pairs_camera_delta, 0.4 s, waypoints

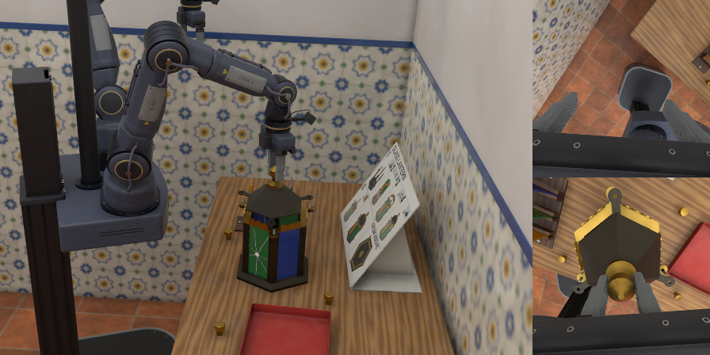R 25 -11 1764, -4 91 42, 43 40 -81, 31. L -243 -428 2222, -4 91 42, 51 38 -77, 110. Camera 1040, 4 -90 -43

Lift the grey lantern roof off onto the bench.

R: position x=-100 y=+48 z=-103 rotation rx=-0.7 ry=+21.0 rz=+9.6 grip=-10 | L: position x=-1 y=+0 z=-1
